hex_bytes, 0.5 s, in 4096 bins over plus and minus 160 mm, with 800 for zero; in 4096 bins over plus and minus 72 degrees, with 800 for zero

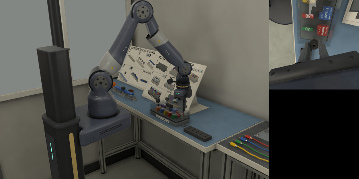R 226 554 1284, 0 100 0, 53 0 85, 23. Base. Camera 636, -1 32 95, 100 3 0

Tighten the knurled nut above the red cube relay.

7FF8048007FA7F8E9BFFF800800800
